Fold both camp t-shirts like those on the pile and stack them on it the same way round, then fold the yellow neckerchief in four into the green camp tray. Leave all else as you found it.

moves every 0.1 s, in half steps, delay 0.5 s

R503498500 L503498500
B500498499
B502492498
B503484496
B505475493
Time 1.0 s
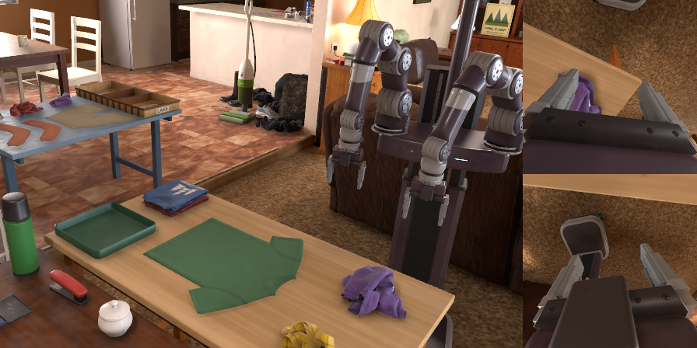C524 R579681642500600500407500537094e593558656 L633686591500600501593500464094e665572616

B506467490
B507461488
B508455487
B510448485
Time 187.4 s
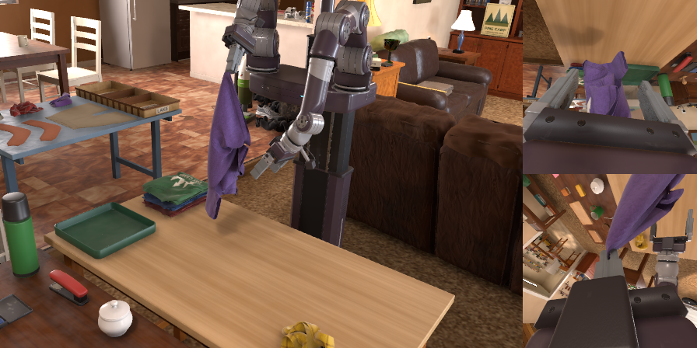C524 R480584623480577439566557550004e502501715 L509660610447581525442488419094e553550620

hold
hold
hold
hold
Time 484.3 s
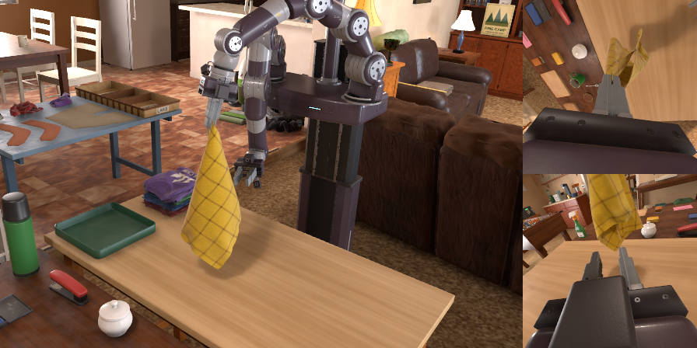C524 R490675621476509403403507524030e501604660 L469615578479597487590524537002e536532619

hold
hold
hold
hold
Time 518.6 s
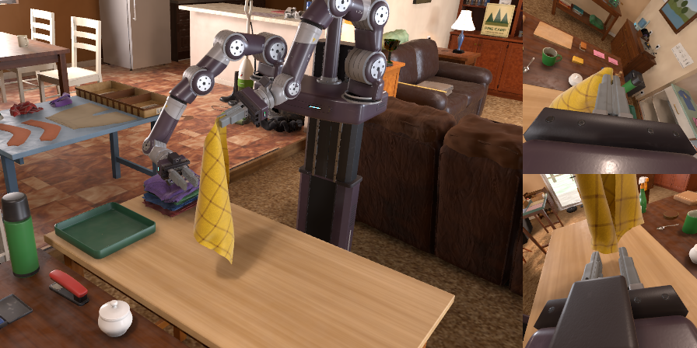C524 R451671603562523425423500437030e452603669 L477610575422534447437459566002e552531626

L503498500508496504500
L504498502507496502500
L504498502508496504500
L503498500508498504500
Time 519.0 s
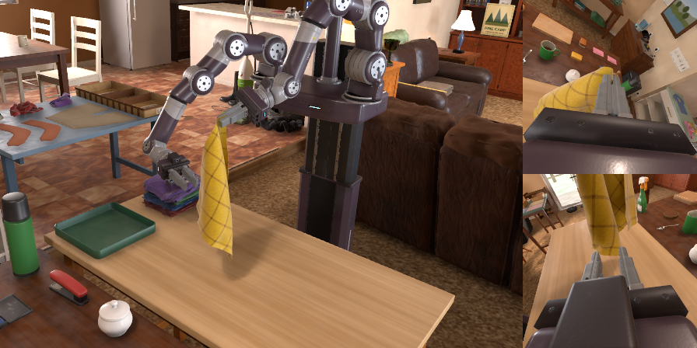C524 R451671603562523425423500437030e452603669 L477610575422535448437452561002e552530626

L503498500507498502500
L503496500504498502500
L504496502504498502500
L504498502504498502500
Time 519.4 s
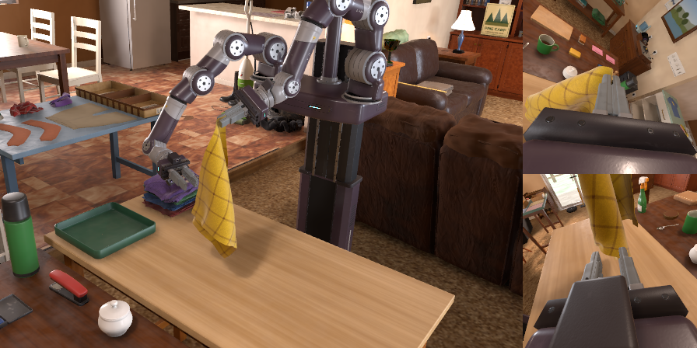C524 R451671603562523425423500437030e452603669 L477610575423536448437447557002e552530626

hold
L503498500501500502500
hold
hold
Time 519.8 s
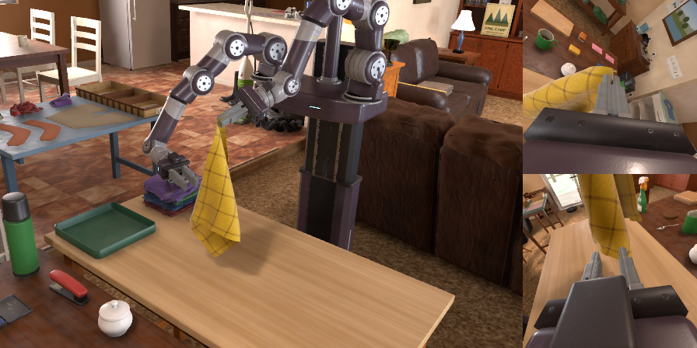C524 R451671603562523425423500437030e452603669 L477610575423537448437443553002e553530626

hold
hold
hold
L506498501
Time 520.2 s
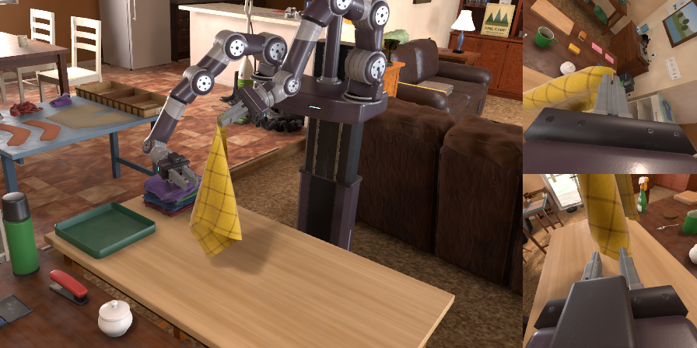C524 R451671603562523425423500437030e452603669 L477610575423537448437441551002e553530626

hold
hold
hold
hold
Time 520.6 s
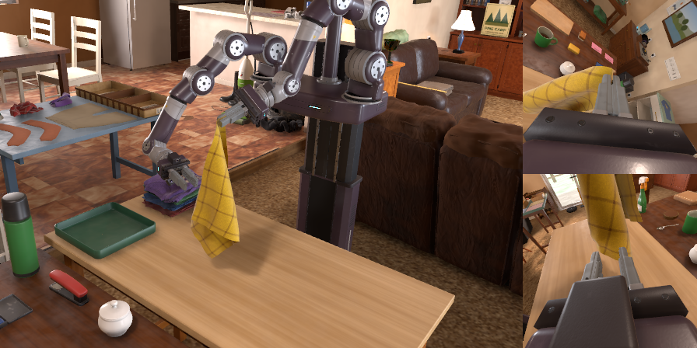C524 R451671603562523425423500437030e452603669 L477610575423537448437441551002e553530626

hold
hold
hold
hold
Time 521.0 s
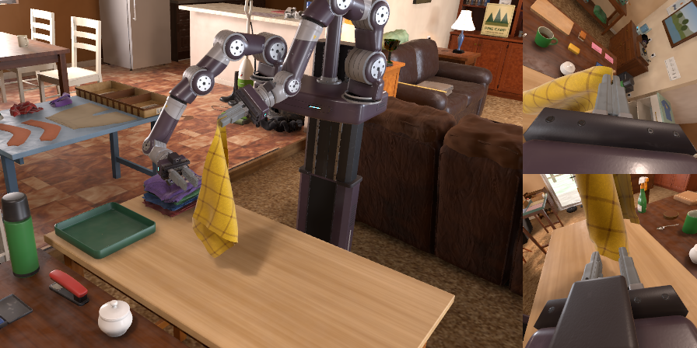C524 R451671603562523425423500437030e452603669 L477610575423537448437441551002e553530626

hold
hold
hold
hold
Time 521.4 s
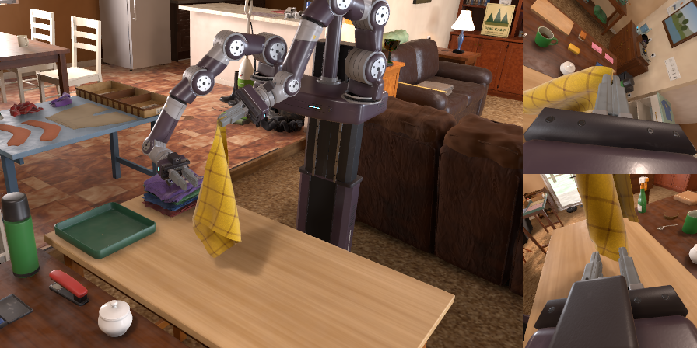C524 R451671603562523425423500437030e452603669 L477610575423537448437441551002e553530626

hold
hold
hold
hold
